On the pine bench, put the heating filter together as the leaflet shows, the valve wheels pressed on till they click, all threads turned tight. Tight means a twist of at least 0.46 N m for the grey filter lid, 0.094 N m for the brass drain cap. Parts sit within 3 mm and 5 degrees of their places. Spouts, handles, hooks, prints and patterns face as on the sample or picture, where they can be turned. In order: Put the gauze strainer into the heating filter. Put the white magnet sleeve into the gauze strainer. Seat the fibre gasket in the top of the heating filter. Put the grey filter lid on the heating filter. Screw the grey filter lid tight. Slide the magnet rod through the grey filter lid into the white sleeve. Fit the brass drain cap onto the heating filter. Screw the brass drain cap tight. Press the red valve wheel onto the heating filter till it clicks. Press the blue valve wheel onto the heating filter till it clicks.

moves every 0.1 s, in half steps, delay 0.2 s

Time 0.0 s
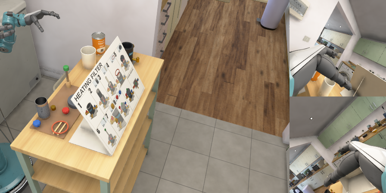C545 R379651487561506579579486440096t515488623i521606624m504606625e331709418 L392706587583515447445530422096t515512623i521394624m504394625e308768620

hold
B500502496
B501506487
B503511474
B505516461
B507521449
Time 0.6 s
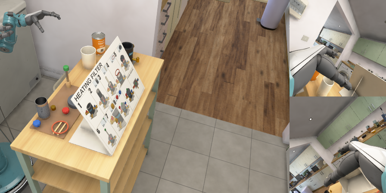C545 R376651483566505575575486436096t515488623i521606624m504606625e327709418 L395706583580515443441530425096t515512623i521394624m504394625e312768620

B508525440
B508528434
B509529429
B510530426
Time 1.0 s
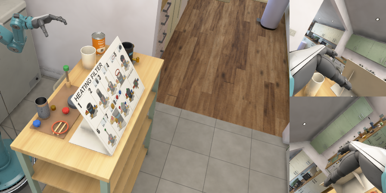C545 R369651475579506562562486423096t515488623i521606624m504606625e309709420 L406706569568515429428530438096t515512623i521394624m504394625e329768622

B510530426
B509530428
B509528433
B508525441
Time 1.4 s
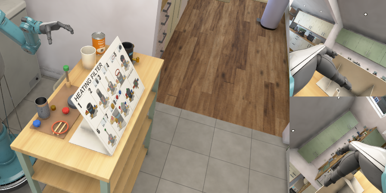C545 R357651467590506542543486411096t515488623i521606624m504606625e287709427 L415706550550515415416530455096t515512623i521394624m504394625e352768618

B506520450
B505516460
B503511472
B502506486
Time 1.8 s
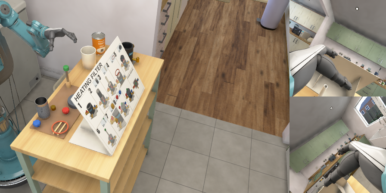C545 R349651463596506529530486406096t515488623i521606624m504606625e272709434 L418706537538515409410530468096t515512623i521394624m504394625e367768613

hold
hold
hold
hold
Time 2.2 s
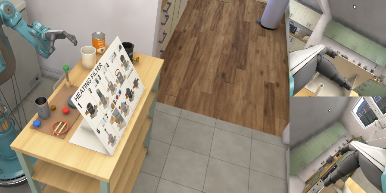C545 R349651463596506528528486405096t515488623i521606624m504606625e270709436 L418706536536515408410530469096t515512623i521394624m504394625e370768612

hold
hold
hold
hold
Lm500501500
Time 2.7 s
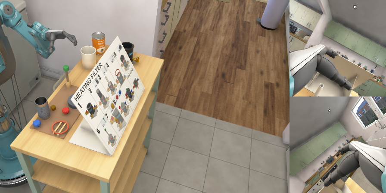C545 R349651463596506528528486405096t515488623i521606624m504606625e270709436 L418706536536515408410530469096t515512623i521394624m504394625e370768612

Li498500500m500515500
Li496500500m500547485
Li495500500m501555465
Lm502542453
Li498500500m502518464
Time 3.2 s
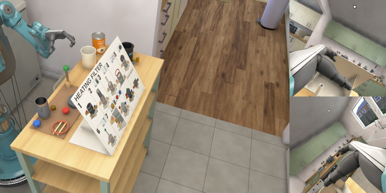C545 R349651463596506528528486405096t515488623i521606624m504606625e270709436 L418706536536515408410530469081t515512623i518394624m504438611e370768612

hold
hold
hold
R491500486 L495502488503498503500m500500499
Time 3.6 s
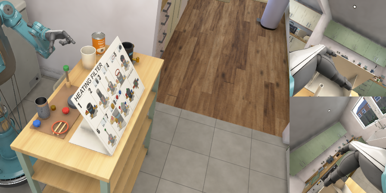C545 R349651463596506528528486405096t515488623i521606624m504606625e270709436 L418706536536515408410530469072t515512623i516395624m506456575e370768612

R481500467 L486506474504496507500t500498501i500502501
R463500442 L473520450509496514500t500492501i499508501
R447500422 L464538434512494519500t500488501i500511501e492498430
R436500413 L460556425515492522500t500487501i500507501e501488443
